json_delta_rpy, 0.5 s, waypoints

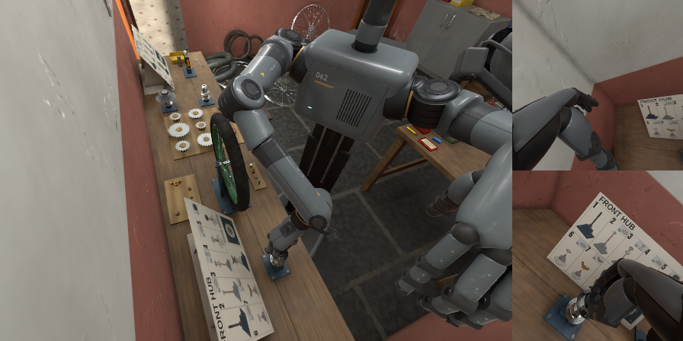R 485 63 155, 0 1 -100, 88 -47 0, 19, tips 16 26 123, 25 63 125, 6 60 124, -13 41 58. L 561 233 641, 0 0 -100, -100 0 0, 96, tips 17 13 122, 29 -106 123, 6 -107 125, -18 -107 121. Base. Camera 757 111 892, -53 -32 -79, -56 83 5

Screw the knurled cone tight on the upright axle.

{"right": {"position": {"x": 0.2, "y": -0.5, "z": -0.1}, "rotation": {"roll": 0.0, "pitch": 0.0, "yaw": -8.6}, "grip": 0.04, "thumb": {"thumb_x": 1.3, "thumb_y": 10.8, "thumb_z": -2.5}, "index": {"index_x": -0.5, "index_y": -6.5, "index_z": -2.2}, "middle": {"middle_x": 0.0, "middle_y": -3.6, "middle_z": -1.2}, "ring": {"ring_x": 0.0, "ring_y": 1.4, "ring_z": -1.2}}, "left": {"position": {"x": -0.1, "y": -0.6, "z": 0.2}, "rotation": {"roll": 0.0, "pitch": 0.0, "yaw": -0.1}}, "base": {"forward": 0.2, "left": 0.0, "turn_left": 0.0}}
